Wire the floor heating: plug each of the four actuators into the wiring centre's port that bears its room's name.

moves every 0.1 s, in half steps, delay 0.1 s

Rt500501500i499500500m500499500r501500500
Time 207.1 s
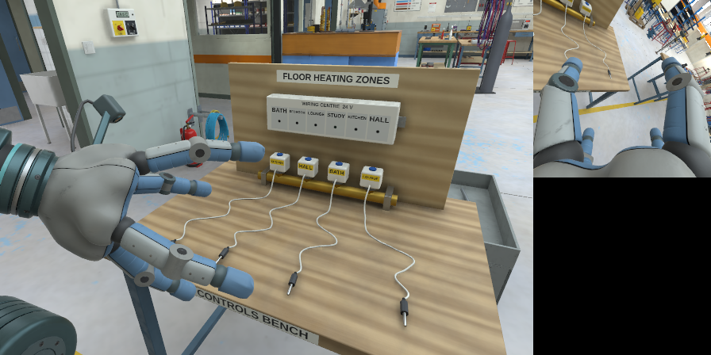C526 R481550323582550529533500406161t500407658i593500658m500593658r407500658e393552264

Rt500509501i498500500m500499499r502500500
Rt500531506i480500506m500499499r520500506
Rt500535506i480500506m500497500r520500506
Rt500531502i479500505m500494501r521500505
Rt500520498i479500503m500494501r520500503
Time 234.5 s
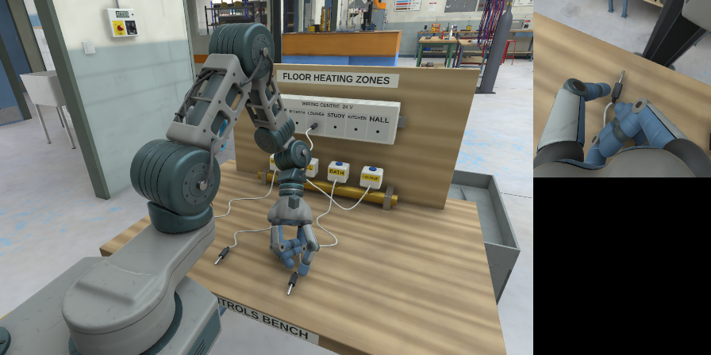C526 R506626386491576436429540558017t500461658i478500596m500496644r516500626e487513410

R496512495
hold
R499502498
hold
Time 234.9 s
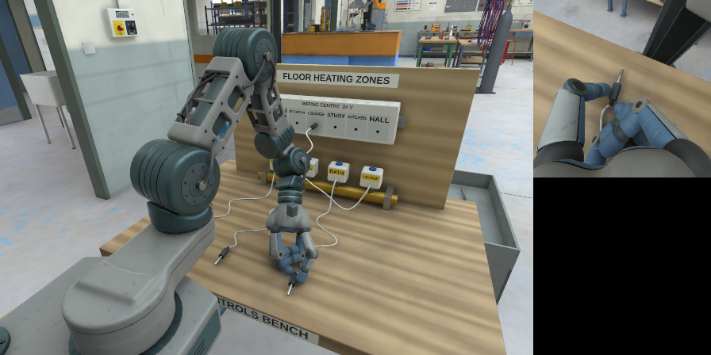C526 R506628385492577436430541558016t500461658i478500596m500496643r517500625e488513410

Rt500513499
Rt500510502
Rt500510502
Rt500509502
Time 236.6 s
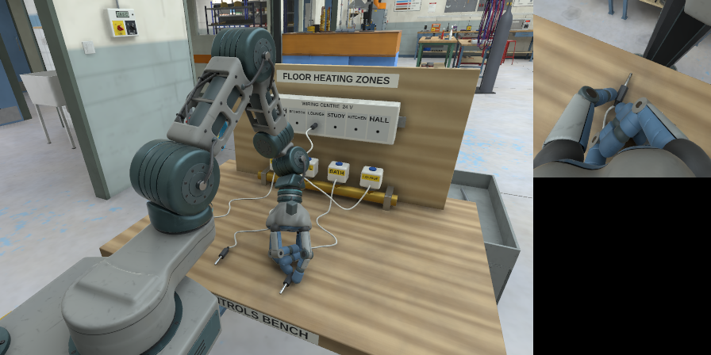C526 R506627385492576435430542558004t500476661i478500596m500498644r516500626e487513411

R504470513m500486488
R507462521m500484487
R508462525m500483486e482488495
R509470522t500522489
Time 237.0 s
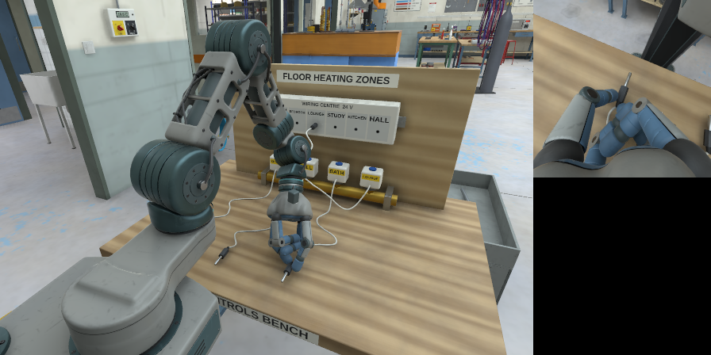C526 R507619389492577436430541558004t500478660i478500596m500501646r516500627e484509408

R505482515
hold
hold
hold
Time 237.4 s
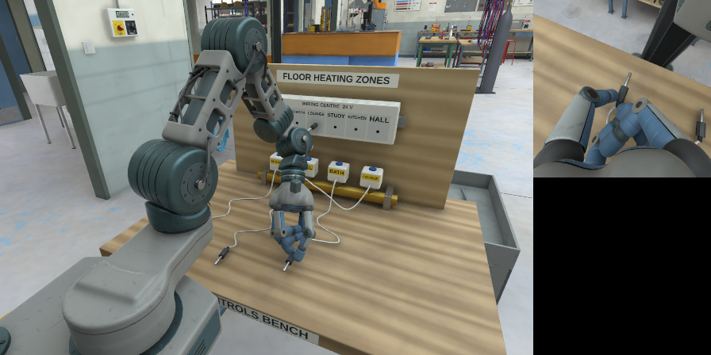C526 R508617391491577436430540558004t500478660i478500596m500501646r516500627e483509408

R497480505503504495500
R495458512506510487500
R492450520513522475500
R491454524519534462500
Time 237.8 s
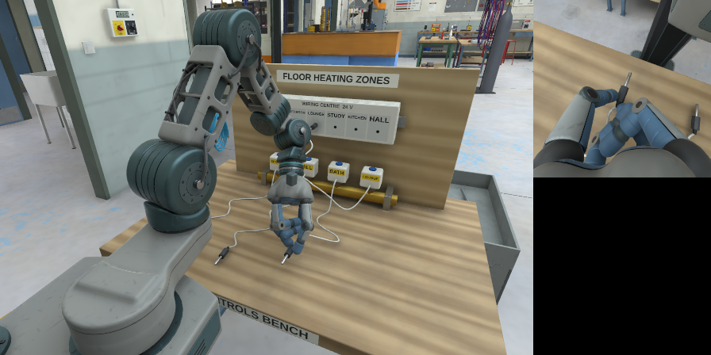C526 R507610393494580441439544566004t500478660i478500596m500501646r516500627e478503403

R490460526522542457500
R490466526524546457500
R491468530527550460500
R489468531527552462500
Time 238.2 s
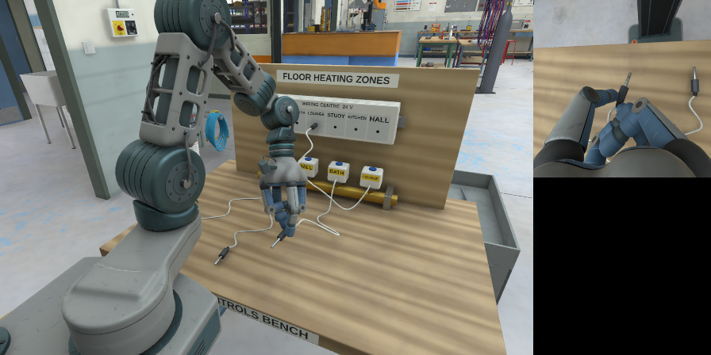C526 R505603399504590456478543588004t500478660i478500596m500501646r516500627e465496394

R488468533529552465500
R488470535532552469500
R490470539532554470500
R488468540533554472500
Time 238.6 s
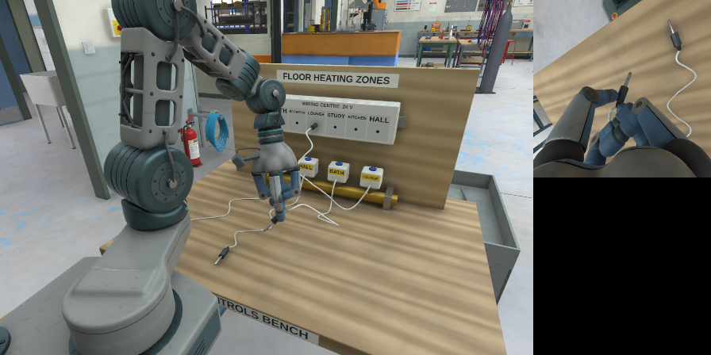C526 R503596407513596474523523595004t500478660i478500596m500501646r516500627e453492385

R488468542534554476500
R488470542537556479500
R489472544539556483500
R488472546539554485500
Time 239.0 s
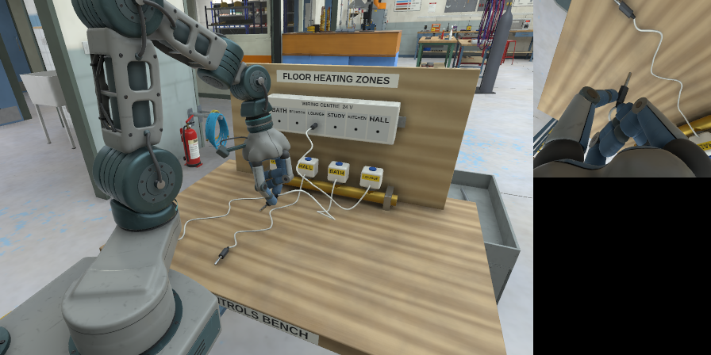C526 R501590417522597493560492580004t500478660i478500596m500501646r516500627e443491378

R488470546541554489500
R490470547541556491500
R491472549544556494500
R489474550546554498500
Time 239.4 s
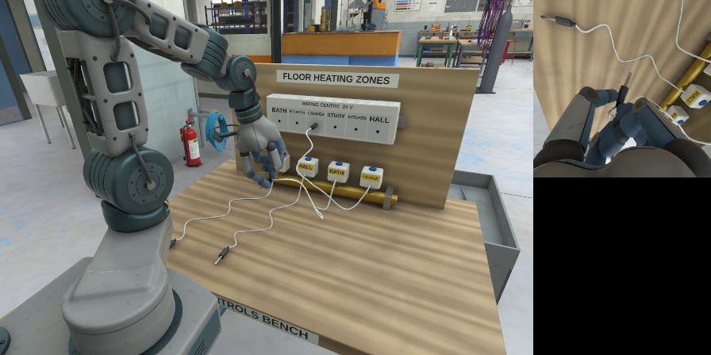C526 R499584428530595511584468544004t500478660i478500596m500501646r516500627e436491373

R491474549546552500500
R493476549547552502500
R493478549546550506500
R493478549547550510500
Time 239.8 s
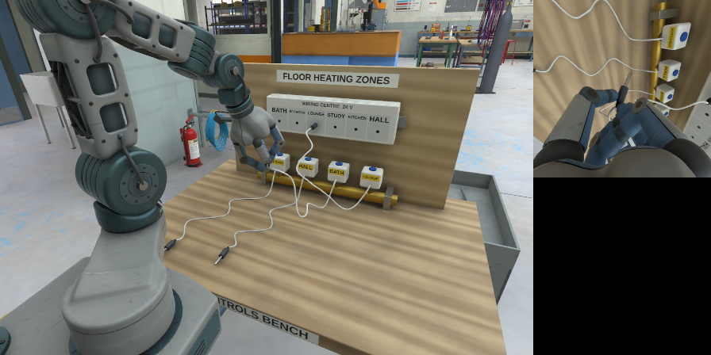C526 R497579439536588530593463497004t500478660i478500596m500501646r516500627e431491370

R494478552547550514500
R496478554544552517500
R498478559540552520500
R499478568537552524500
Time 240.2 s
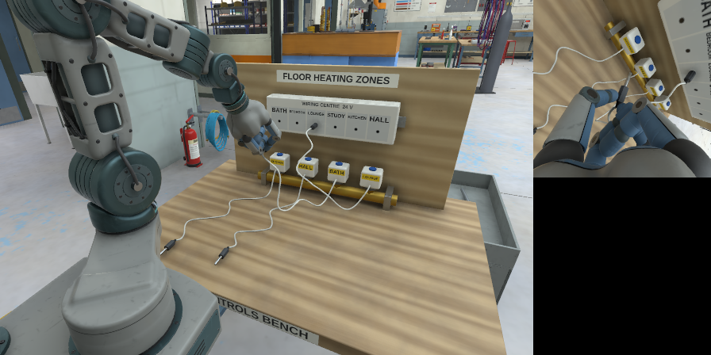C526 R496574451540582542587482454004t500478660i478500596m500501646r516500627e430491371

R505476585528542522500
R512476595518530517500
R517484583509516508500
R517490560503506503500
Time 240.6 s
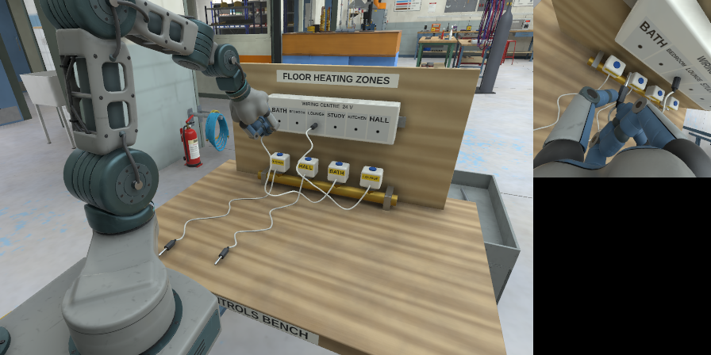C526 R498570469540580544574500433004t500478660i478500596m500501646r516500627e436492382

R513494534
R509498516
R505500509
hold
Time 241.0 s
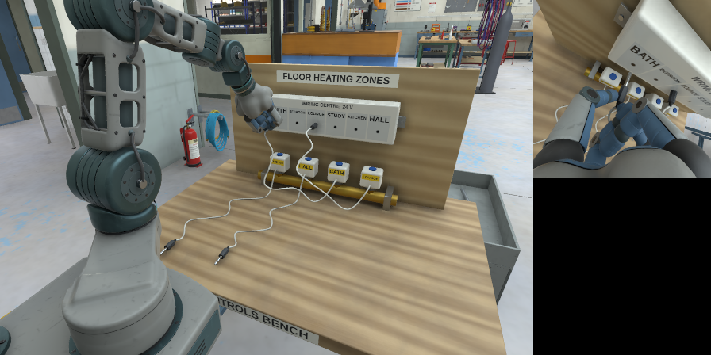C526 R500569474540581544574500433004t500478660i478500596m500501646r516500627e439493387

R503500501
hold
hold
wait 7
R503498510499500498500
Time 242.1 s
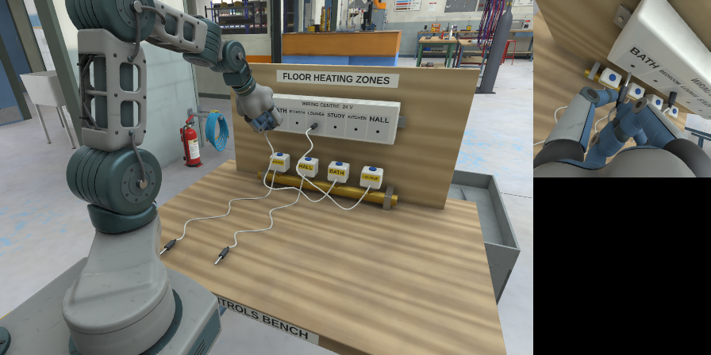C526 R500569474540580544574500433004t500478660i478500596m500501646r516500627e439493387

R508498518
R509500522
R509500520502500499500
R506500511
